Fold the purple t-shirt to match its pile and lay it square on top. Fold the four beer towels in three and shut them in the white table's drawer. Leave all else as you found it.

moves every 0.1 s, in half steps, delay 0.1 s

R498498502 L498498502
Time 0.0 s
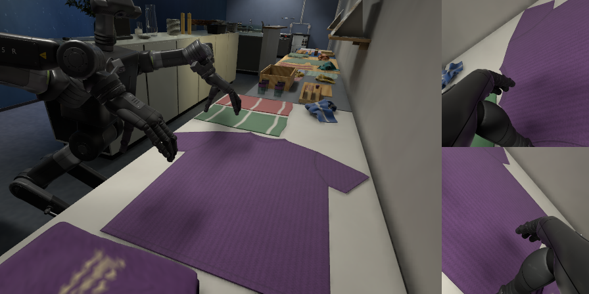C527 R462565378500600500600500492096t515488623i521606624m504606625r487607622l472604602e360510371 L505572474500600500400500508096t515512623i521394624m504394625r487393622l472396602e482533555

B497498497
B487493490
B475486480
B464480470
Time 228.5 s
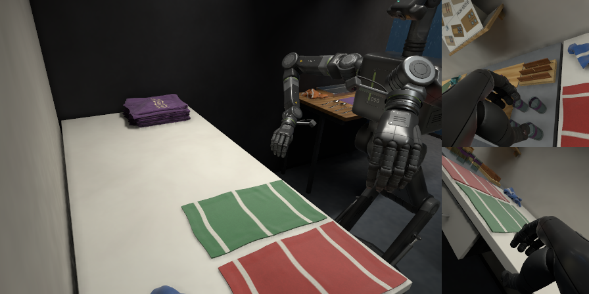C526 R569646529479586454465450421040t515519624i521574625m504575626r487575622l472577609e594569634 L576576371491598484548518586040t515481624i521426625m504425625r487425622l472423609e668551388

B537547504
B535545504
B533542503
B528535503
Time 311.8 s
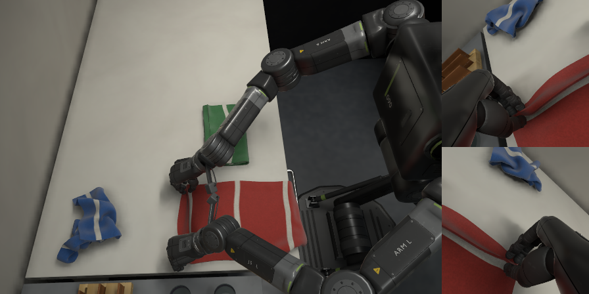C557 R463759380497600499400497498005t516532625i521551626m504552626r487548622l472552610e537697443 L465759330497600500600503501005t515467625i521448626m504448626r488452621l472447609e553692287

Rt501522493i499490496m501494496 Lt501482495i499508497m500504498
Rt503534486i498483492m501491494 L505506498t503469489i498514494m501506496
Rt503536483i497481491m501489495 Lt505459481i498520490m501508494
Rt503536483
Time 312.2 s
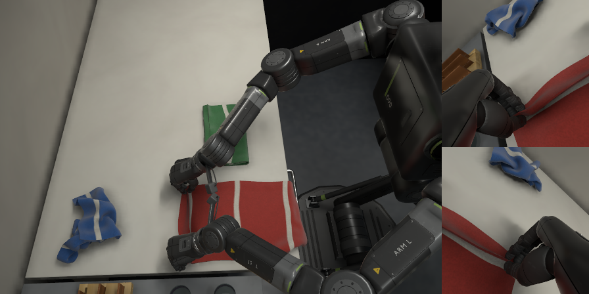C557 R463759380497600499400497498001t516535624i521550626m504550625r487547621l472549610e537697443 L465759330497600500600503501002t515465625i521448626m504449626r488453621l473451609e553692287

Ri498479490 Li498521490
Rt503536483m501489495
Rt503536482
Rt504537482i497478489 Lm500511494
Rm503490495
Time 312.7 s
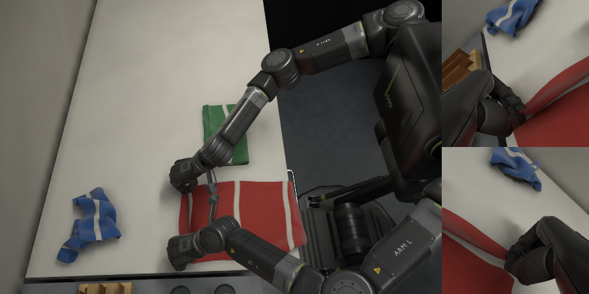C557 R463759380497600499400497498000t516535624i521551626m502548625r487547621l472549610e537697443 L465759330497600501600503501001t515464625i522448626m505448626r488453622l473451609e554692287

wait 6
R502506505
hold
hold
hold
hold
hold
R498502506502502501500 L499504497
R492498508 L493500497497500501500
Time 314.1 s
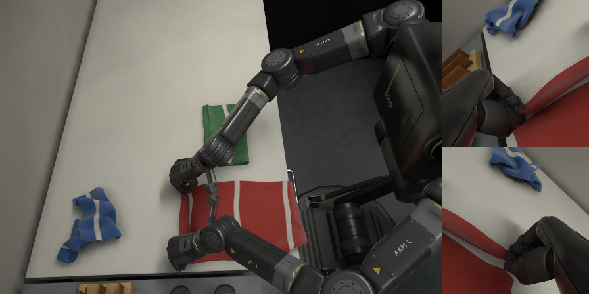C557 R463759380497600499400497498000t517536625i522551626m502548625r487547621l472549610e537697443 L465759330497600501600503501001t515464625i521448626m503449625r488453622l473451609e554692287

R485494509501502503500 L484494496498500504500
R479490509502502505500t503537482m503491495 L480490496498500506500
R473488508501500509500 L473488497498500510500
R470488509499500513500 L470486500499500513500
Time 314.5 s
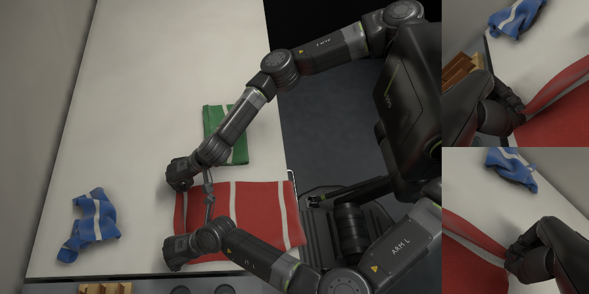C557 R459758380495600501400495499000t517537624i523552626m503545625r487547621l472549610e537697441 L461758330495600500600505501001t515464625i522448626m503449625r488453622l473451609e553692288

R468490510500500515500 L469490502499500513500i497522490
R466492508500500515500 L467492501498500514500
R464492509500500515500 L465494501499500517500
R464494509501500518500 L464494503499500517500m502511495
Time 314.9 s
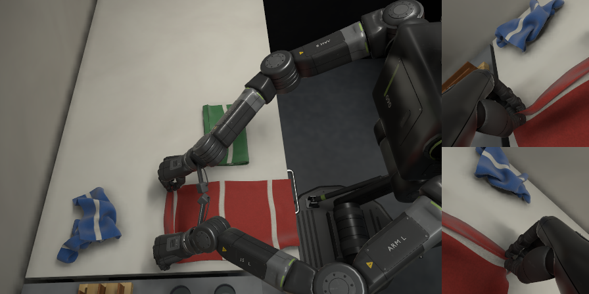C557 R452757381485599500401485499000t517538624i523552626m503545624r487547621l472549610e537696439 L453757330485599499599515501001t515464625i522448626m503449625r488453622l473451609e551693291

R468496509501500518500 L467496501499498517500
R473498508500502515500 L472496504500498515500
R480498507499502513500 L481498503499500513500t505462481
R487498505501500509500 L488498502498500510500
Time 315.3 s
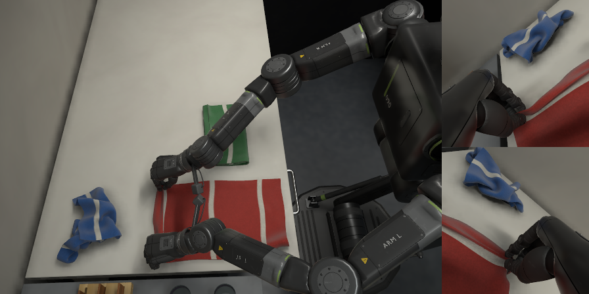C557 R445756382475597500403475499000t517538624i523552626m503545624r487547621l472549610e537696436 L446756331474597500597526502001t515464625i522448626m502449626r488453622l473451609e550695294

R494498504 L494498500
hold
R500496504499500502500
hold
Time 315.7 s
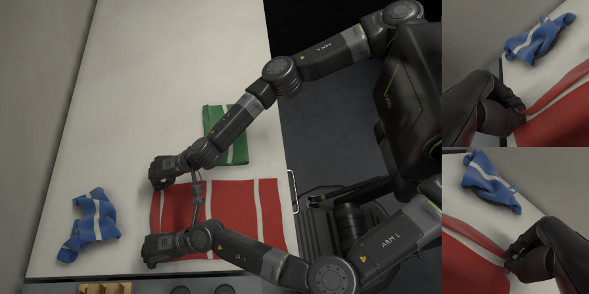C557 R443756382472596501404472499000t517538624i523552626m503545624r487547621l472549610e537696434 L445756331471596499596529501001t515464625i522448626m502449626r488453622l473451609e550696296

hold
R505490504 L504490500500500500500
R507482503 L506480500
R512472503 L511470500
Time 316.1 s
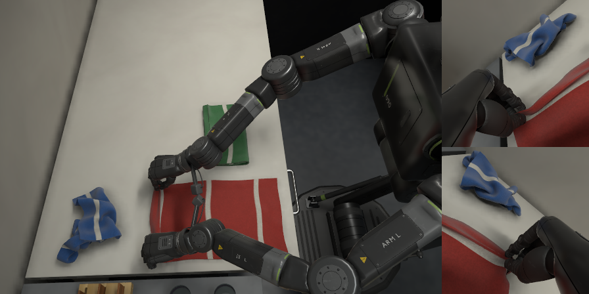C557 R443755382471596500404471499000t517538624i523552626m503545624r487547621l472549610e537696435 L445756331471596499596529501001t515464625i522448626m502449626r488453622l473451609e550696295

R516466502498500499500 L514464502e502480479
R522460505e490486535 L521460502501500498500
R527460503 L528460501
R533462503 L536462502
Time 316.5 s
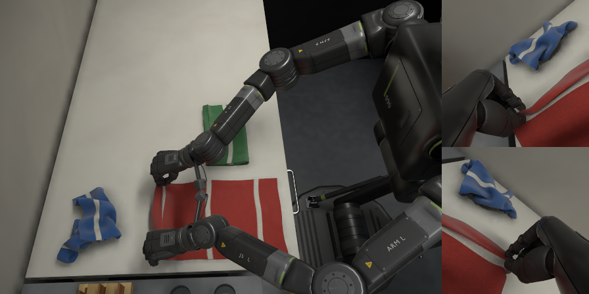C557 R447749382471596500404471499000t517538624i523552626m503545624r487547621l472549610e536695441 L448749331472596500596528501001t515464625i522448626m502449626r488453622l473451609e551693291

R540470502 L542468502
R547472502 L548472500
R553476502 L552478500
R555482503 L554482501
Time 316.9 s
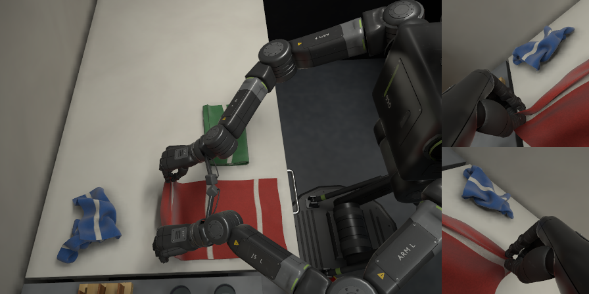C557 R455743382471596500404471499000t517538624i523552626m503545624r487547621l472549610e536694449 L456743331472596500596528502001t515464625i522448626m502449626r488453622l473451609e555691284

R555490503e502500527 L555488503
R553498502 L553496502
R550502504 L553504502
R553512502 L552510500e524500478
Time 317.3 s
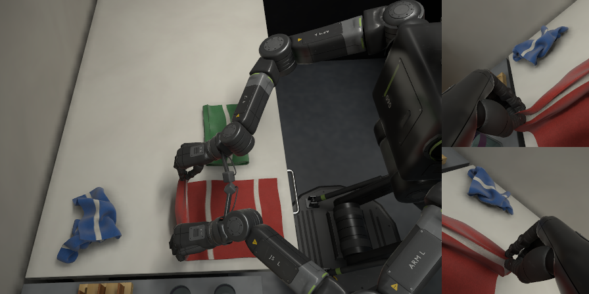C557 R466741382471596500404471499000t517538624i523552626m503545624r487547621l472549610e536695455 L467741331472596500596528502001t515464625i522448626m502449626r488453622l473451609e561691278

R553518502 L554516501
R549522501 L549520501
R544524503 L544524503
R540526503501500498500 L540528502499500497500
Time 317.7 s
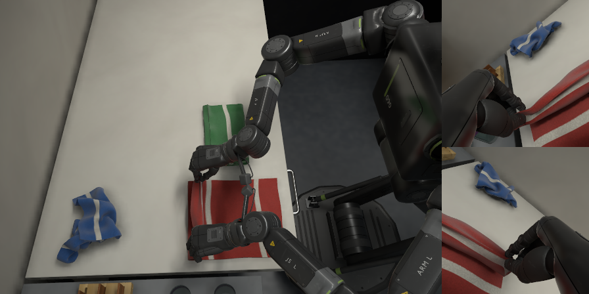C557 R476745382472596500404472499000t517538624i523552626m503545624r487547621l472549610e539699458 L478745331472596500596528502001t515464625i522448626m502449626r488453622l473451609e566692273

R536532502500500496500e507514505 L536532502500500496500
R527532503500500496500 L528532501
R523530503500500496500 L523530501500500496500
R516524502 L517522501
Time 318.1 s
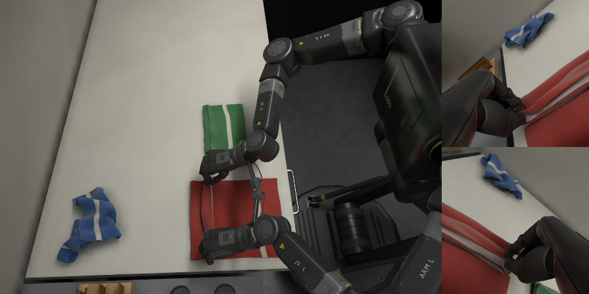C557 R483752382474597500403474499000t517538624i523552626m503545624r487547621l472549610e541702460 L484752331474597500597526502001t515464625i522448626m502449626r488453622l473451609e570695272

R512516503501500498500 L513516501
R506508502 L506508502
R504502502
L502498501
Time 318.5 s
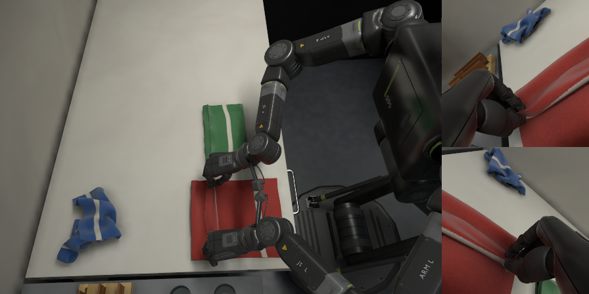C557 R485755382475597500403475499000t517538624i523552626m503545624r487547621l472549610e542704460 L486755332475597500597525502001t515464625i522448626m502449626r488453622l473451609e571696272

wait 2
R501498503499500497500t502530486i496479491m502496497r500502501l499502500 L502498501499500497500t504466484i497519491m502508495r500498500l499498500
R501498503500500496500t500512495i498495497m501507500r499512502l498511501 L502498501500500494500t501485494i499503497m501496498r500492500l498491501
R501498503500500494500t498490500i499514499m500523501r499521501l499522501 L502498501501500492500t500507499i499486500m501486500r498475502l498480501
R502498501499500491500t498481500i499518499m500526501r499522500l501523500 L501496503499502491500t500516500i499481500m501483500r499473502l500478500
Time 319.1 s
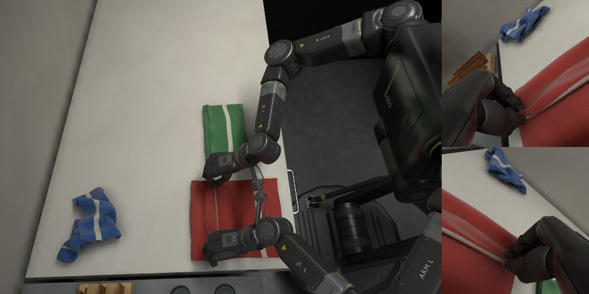C557 R485756382477597500403477499000t517538624i522553627m504547624r487550622l471552610e542704459 L486755331477597500597523502001t515464625i522447626m503447626r488451621l472448609e571696272

R502496501500500489500t498478501i498515498m501523501r501515499l502515499 L501496503499502491500t499519501i499481499m501485500r500483500l501486499
R502496501500498489500t499488500i499512499m501510500r501508499 L503496503499500491500t500513500i500489499m501489500l501492499e488486502
R502496501499498491500t500497500i500505500m500502500l500503499 L504498502499500491500t500504500i500496499m500495500l501496499
R504498502499500491500 L503498503500500489500i500501500r501500499l501497500
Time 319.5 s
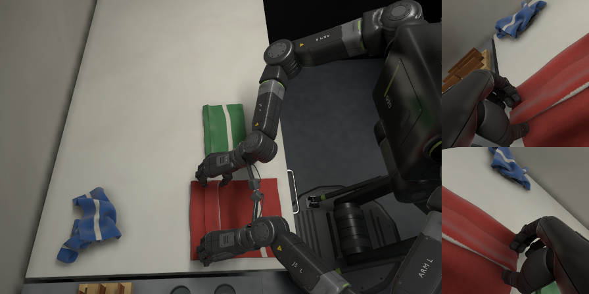C557 R485756382484599500401484499038t515520624i521571625m504574625r487572622l472574610e541703459 L487755331484599500599516501037t515480624i521427625m504429625r487427622l472427609e569694272

R504498502499500491500 L503498503500500489500t500499500i500501500
R502496501499500491500i500499500 L501496503499500491500
R502496501499500491500 L502498501501500492500
L502498501500500494500
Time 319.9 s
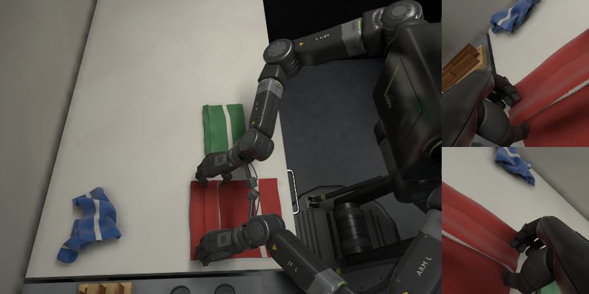C557 R486756382490600500400490498038t515520624i521573625m504573625r487574621l472576609e540702459 L487756331491600500600509501038t515480624i521427625m504427625r488427621l473424609e567692273

hold
hold
R507498503499500497500 L508496501499500497500
R514498502500500496500 L514496502
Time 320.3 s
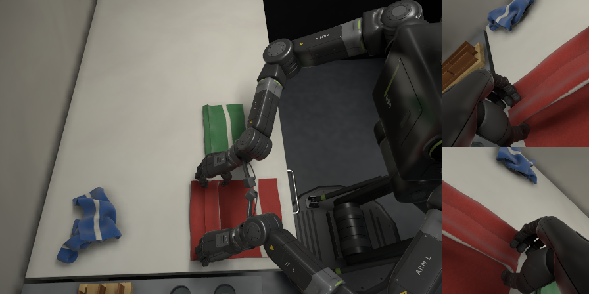C557 R486756382493600500400493498038t515520624i521573625m504573625r487574621l472576609e540702458 L487756331494600500600506501038t515480624i521427625m504427625r488427621l473424609e566692273

R521498502500500494500 L523496503500500496500
R528498501501500492500e499494502 L531498504500500494500
R536498502501500492500 L538498503500500494500
R542496502500500494500 L542498502500500494500
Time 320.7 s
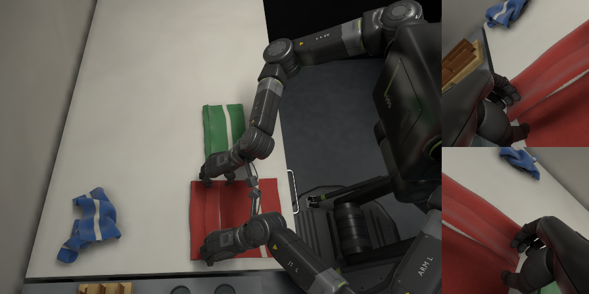C557 R490756382498600500400498498038t515520624i521573625m504573625r487574621l472576609e540702459 L491755332497600500600503501038t515480624i521427625m504427625r488427621l473424609e568691272

R549496501 L547496502
R549494501 L548492500
R548492500 L548492500
R546492499 L548490500
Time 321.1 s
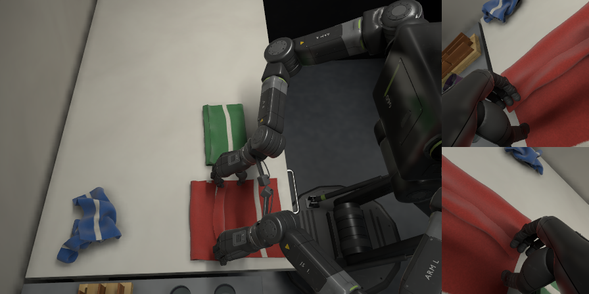C557 R499755382500600500400500498038t515520624i521573625m504573625r487574621l472576609e542703461 L501755332500600500600500501038t515480624i521427625m504427625r488427621l473424609e572691269

R546488499e500502504 L546488499499500502500
R548488500499500502500e500500504 L546486499e520488482
R548486500 L548486500499500502500
R548488500501500503500 L547488502
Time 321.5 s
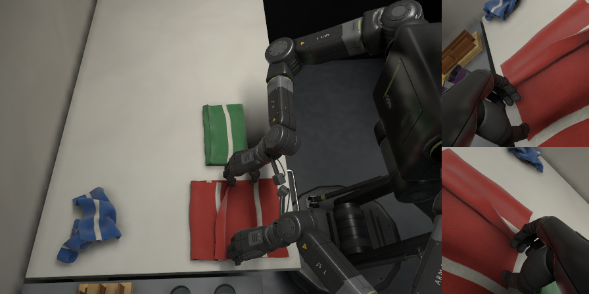C557 R509753382499600500400499498038t515520624i521573625m504573625r487574621l472576609e542704462 L510753331499600500600501501038t515480624i521427625m504427625r488427621l473424609e577689265

R546492499 L548494500
R546498499 L546498499499500502500
R546504499 L545504501
R546508499 L545508501
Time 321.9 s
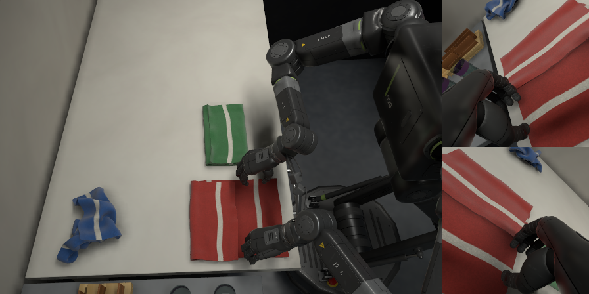C557 R518752382498600500400498499038t515520624i521573625m504573625r487574621l472576609e544706462 L519752331497600500600503501038t515480624i521427625m504427625r488427621l473424609e582688262

R539510499 L539510501
R532512500e506508496 L534512501
R523510501e503504497 L525510502
R517508501e503504499 L516506502
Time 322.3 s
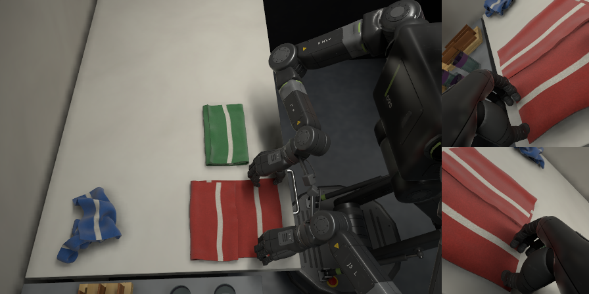C557 R526754381498600500400498498038t515520624i521573625m504573625r487574621l472576609e545709461 L528754331497600500600503501038t515480624i521427625m504427625r488427621l473424609e586689261

L510504502
R504500502
hold
L499498502
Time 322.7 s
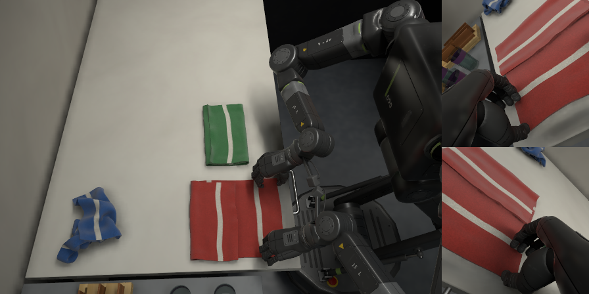C557 R528755381498600500400498498038t515520624i521573625m504573625r487574621l472576609e546710461 L530755331497600500600503501038t515480624i521427625m504427625r488427621l473424609e587689261

hold
hold
hold
R499500502 L499498502
hold
L499500502
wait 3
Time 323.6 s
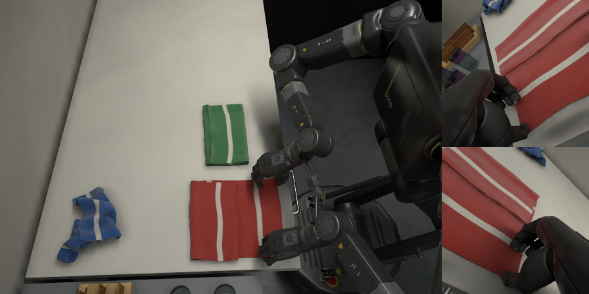C557 R528756381498600500400498498038t515520624i521573625m504573625r487574621l472576609e546710461 L530756331497600500600503501038t515480624i521427625m504427625r488427621l473424609e587689261

R501502507 L501502507
R501506513499500502500 L502506512501500498500
R502510516 L500508515
R503510514 L499506513
R502506510 L501504509
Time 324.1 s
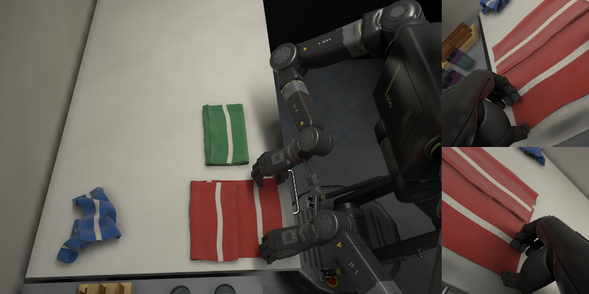C557 R528757383498600500400498498038t515520624i521573625m504573625r487574621l472576609e547710463 L530757333498600500600502501038t515480624i521427625m504427625r488427621l473424609e585690262

hold
hold
hold
R499500502 L501500503
R499502502 L501502503
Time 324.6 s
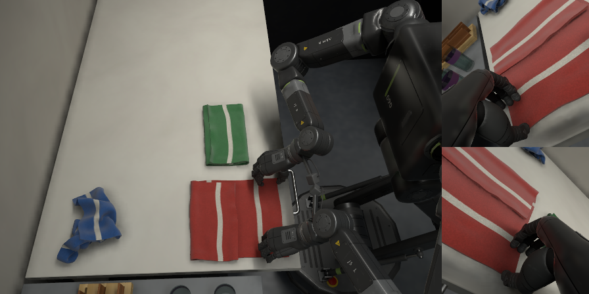C557 R529758384498600500400498498038t515520624i521573625m504573625r487574621l472576609e547711464 L530758334498600500600502501038t515480624i521427625m504427625r488427621l473424609e585691262

R499504502 L499504502
R501506503 L499506502
R501506503 L502506501
R501506503 L502506501
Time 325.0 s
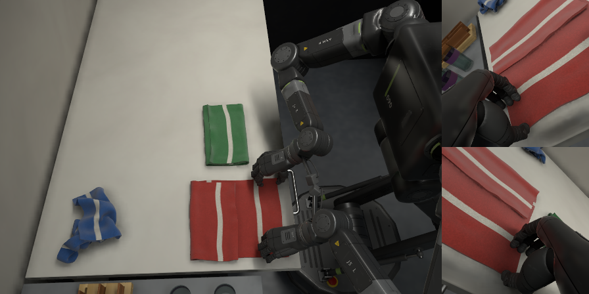C557 R528759384498600500400498498038t515520624i521573625m504573625r487574621l472576609e547711464 L530759334498600500600502501038t515480624i521427625m504427625r488427621l473424609e585692263

R500506500 L500504500
R502506501 L499506502
R502506501
R501506503498500499500 L502504501
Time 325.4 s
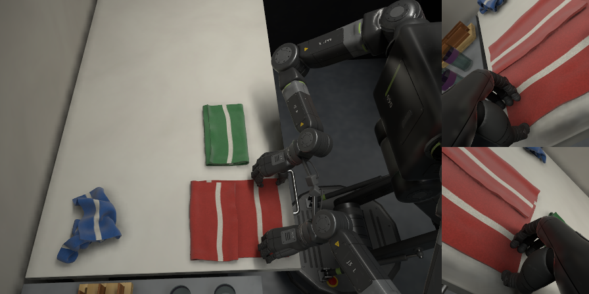C557 R528760384497600500400497499037t515520624i521573625m504573625r487574621l472576609e548711464 L530760334498600500600502501037t515480624i521427625m504427625r488427621l473424609e585692263

Li500499501
hold
hold
Rt500505500i500496500m500495500r500495500l501495500 Lt500496500i500505500m500504500r500505500l500504500
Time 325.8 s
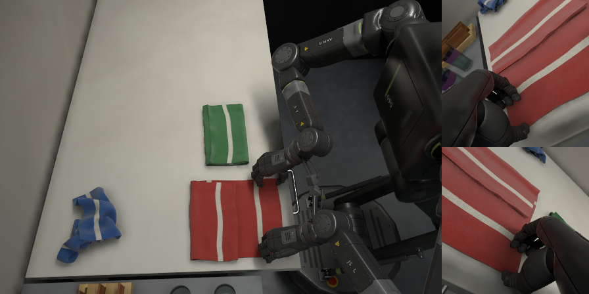C557 R528760384497600499400497499037t515521624i521573625m504573625r487574621l472576609e548711464 L530760334497600500600503501037t515480624i521427626m504427625r488427621l473424609e585692263

Li500506500
Rr500495500l500495500 Lt500496500m500505500r500505500l500504500
Rt500504500i500496500m500495500r500495500l500495500 L502506501t500496500i500506499m500504500r500505500l500505500
Rt500504500i500496500r500495500l500495500 L502506501i500507499m500504500r500505500l500505500
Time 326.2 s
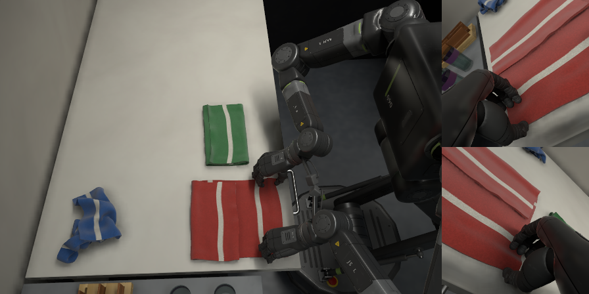C557 R528760384497600499400497499029t515525624i521569625m504569625r487568621l472570609e548711464 L529759334497600500600503501029t515476624i521432626m504432625r488432621l472429609e585692263

Rm500496500r500495500l500495500 Lt500496500m500504500r500505500l500505500
Rt500504500i500496500m500496500r500495500l500495500 Lt500496500i500504500m500504500r500505500l500505500
Rt500504500i500496500m500496500r500495500l500495500 Lt500496500i500504500m500504501r500505500l500506500
Rt500504500m500496500r500495500l500495500 Lt500496500m500503501r500505500l500506500
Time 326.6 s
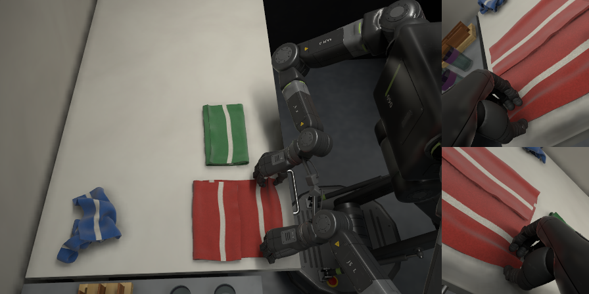C557 R528760384497600499400497499020t515529624i521565625m504564625r487562622l472564609e548711464 L529760334497600500600503501020t515472624i521438625m504437624r488438622l472435609e585692263

Rt500504500i500496500m500496500r500495500l500495500 Lt500496500i500504500m500504501r500505500l500506500
Rt500504500i500496500m500496500r500495500l500495500 Lt500496500i500504500m500504500r500505500l500506500
Rt500504500m500496500r500495500l500495500 Lt500496500i500504500m500504500r500505500l500506500
Rt500504500i500496500m500496500r500495500l500495500 Lt500495500i500505500m500504500r500505500l500506500
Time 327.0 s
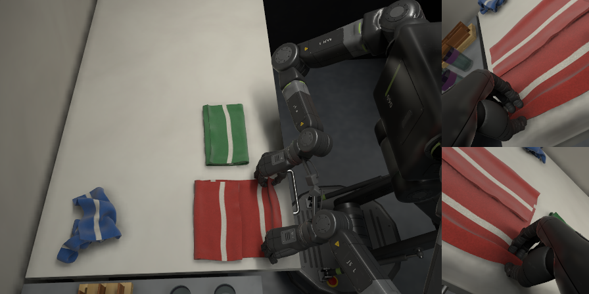C557 R528760384497600499400497499011t515534624i521560625m504559625r487556622l472557609e548711464 L529760334497600500600503501011t515468624i521442625m504442625r488445622l472443610e585692263

Rt500505500i500496500m500496500r500495500l500495500 Lt500495500i500505500m500504500r500505500l500506500
Rt500505500i500496500m500496500r500494500l501494500 Lt500495500i500505500m500504501r500505500l501505500
Rt500506499i500495500m500496500 Lt500494500i500506500m500504501r500505500
Rt501507499i500495500m500495500 L502506501t500493499i500507499m500505500
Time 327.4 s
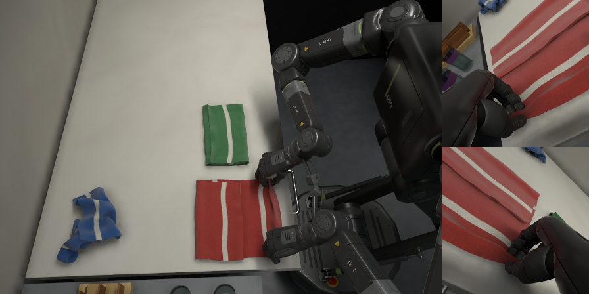C557 R528760384497600499400497499006t514536625i521557626m504555625r487549622l472551609e548711464 L529759334497600500600503501005t515465625i521445626m504446626r488451622l472450610e585692263

Rt501503499i500494500m500495500 Lt500496499i500508498m500501499
Ri500499499m500494500 L504506502t501482494i499510496m500505497
Rm500494499 Lt503469487i498516493m501509496
R504506502t501511497i500493498m500498498 Lt505459480i497521490m501512495
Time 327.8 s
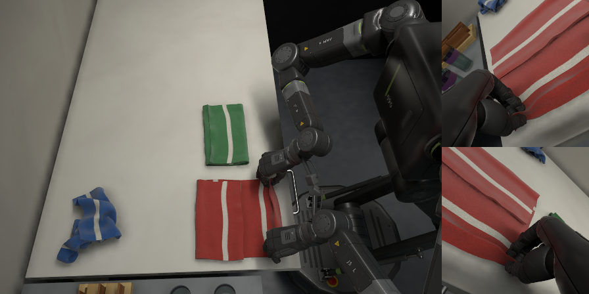C557 R528760384497600499400497499003t514535625i521555626m504552626r487548622l473549609e548711464 L529759334497600500600503501002t515465625i521448626m504447625r488453622l473451610e585692263

Rt503524492i499486496m501495497
Rt505535484i499480492m501492495 Lt504462481
Rt505537481i498479490m501490495
Lt504462480
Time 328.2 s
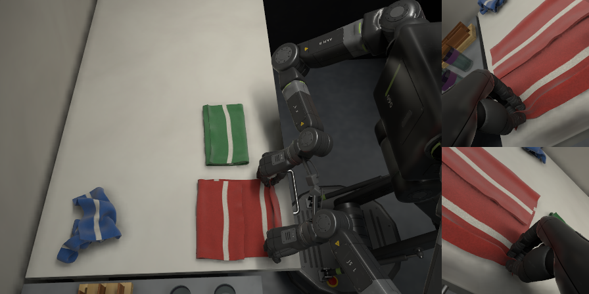C557 R528760384497600499400497499000t514538625i519553626m504552625r487548622l473549609e548711464 L530759334497600500600503501000t516463625i522447626m503448626r488453622l473451610e585692263

R500506504
hold
L501504498
Lm501512494
L500506500
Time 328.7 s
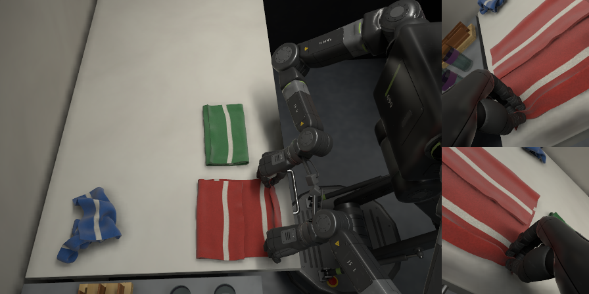C557 R528760384497600499400497499000t515539624i522552626m503551625r487548622l473549609e548711464 L530759334498600500600502501000t516463625i522447626m503448626r488453622l473451610e585692263

Li497523489
Lt504461480
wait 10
R499498502 L501498498
R497490501 L498490499
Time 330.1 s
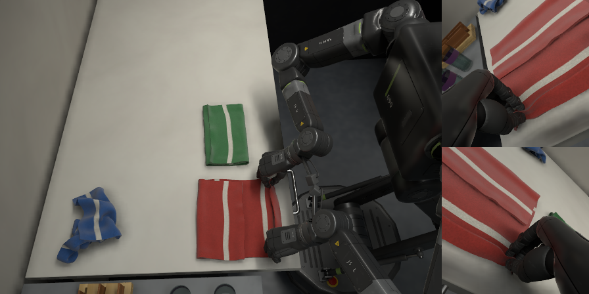C557 R528760384497600499400497499000t515539624i522552626m503551625r487548622l473549609e548711464 L530759334498600500600502501000t515462625i521447626m501449625r488453622l473451610e585692263

R495478502501500498500 L494480500499500497500
R493468501502500496500 L491470501
R487460501502500496500 L488462502500500496500
R482458501502500496500 L481456503500500496500
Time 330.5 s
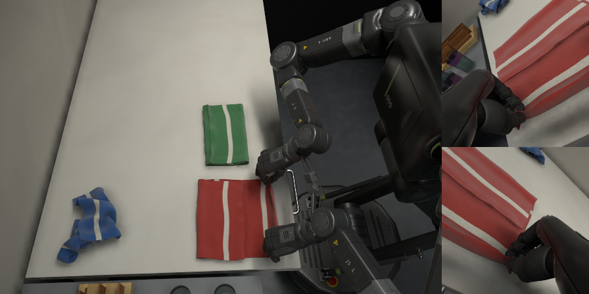C557 R527755384499600500400499499000t515539624i522552626m503551625r487548622l473549609e547710464 L528755333499600500600501501000t515462625i521447626m501449625r488453622l473451610e584691262

R475458503500500494500 L473456502500500494500
R469458502500500494500 L469458502500500494500
R462462502500500494500e481470499 L464462503500500494500
R461466501499500493500 L460466503499500493500
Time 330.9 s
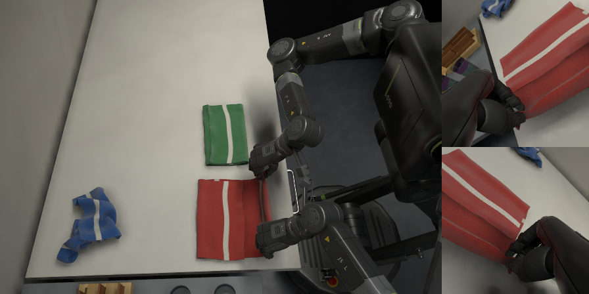C557 R522746384503600501400503499000t515539624i522552626m503551625r487547622l473549609e544706464 L523746334504600500600496501000t515462625i521447626m501449625r488453622l473451610e581687263

R456472501499500491500 L456472501499498491500
R454478502499500491500 L454478502499500491500
R452482502499500491500 L452482502499500491500
R452488502499500491500 L450488501499500491500
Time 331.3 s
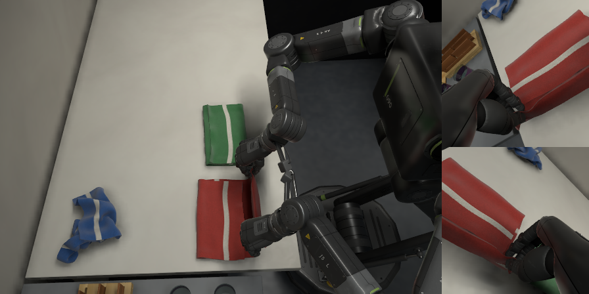C557 R512741384510600501400510499000t515539624i522552626m503551625r487547622l473549609e541701463 L513741334510600500599490501000t515462625i521447626m501449625r488453622l473451610e575686265

R452498502500500494500 L450496501500500494500e468494519
R452504502500500496500 L452504500500500494500
R452512502500500494500 L454512501500500496500
R454516502 L454518502500500496500
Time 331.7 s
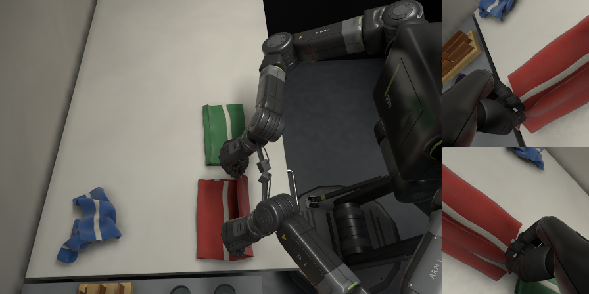C557 R502741384515599501401515499000t515539624i522552626m503551625r487547622l473549609e539698461 L503742333516599500599484501000t515462625i521447626m501449625r488453622l473451610e568685269

R455522503499500497500e496494490 L456520501
R460524503 L461522501
R464526503 L464528503498500499500
R470530500 L469532502
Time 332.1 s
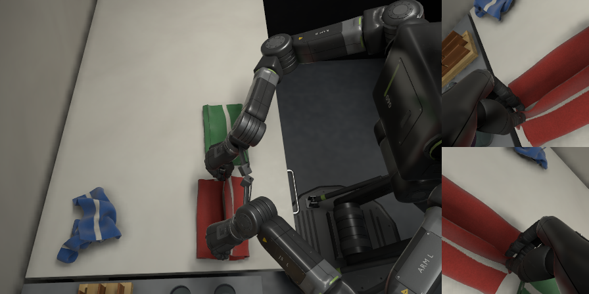C557 R493746384518598501402518498000t515539624i522552626m503551625r487547622l473549609e538697459 L494747333518598500598482501000t515462625i521447626m501449625r488453622l473451610e563687274

R473530502500502500500 L473530502
R480528502 L480526501
R487522501 L487520501
R492516503 L493514501
